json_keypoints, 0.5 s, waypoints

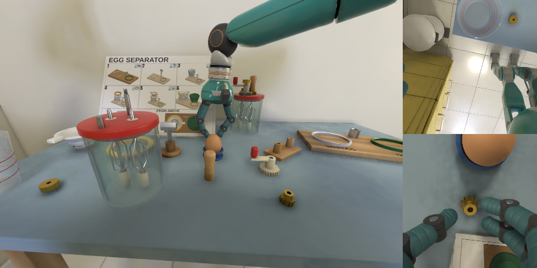R 593 -89 40, 0 7 -100, -8 99 7, 24, tips 0 -22 145, 12 19 146, -12 19 147. L 372 380 311, 0 0 -100, 0 -100 0, 126, tips 0 75 145, 12 -74 147, -12 -74 147. Base. Head -6 22. Camera 195 -10 198, 92 -10 -38, -11 -99 0
{"right": {"points": [593.0, -97.0, 159.4, 594.6, -110.5, 38.2, 591.0, -67.0, 41.2], "thumb": [0.0, -21.6, 145.2], "index": [11.5, 19.3, 146.4], "middle": [-11.5, 19.4, 146.6]}, "left": {"points": [372.2, 379.7, 431.1, 372.0, 306.5, 311.3, 372.0, 452.6, 311.0], "thumb": [0.0, 75.1, 145.5], "index": [11.5, -74.0, 146.6], "middle": [-11.5, -74.0, 146.6]}, "base": [0.0, 0.0, 0.000], "head": [-0.106, 0.388]}

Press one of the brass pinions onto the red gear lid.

{"right": {"points": [593.5, -97.3, 150.4, 595.2, -110.5, 29.3, 591.7, -67.8, 32.2], "thumb": [0.0, -20.8, 145.2], "index": [11.5, 19.6, 146.4], "middle": [-11.5, 19.7, 146.5]}, "left": {"points": [372.0, 379.7, 431.3, 371.9, 306.4, 311.4, 371.8, 452.5, 311.1]}}
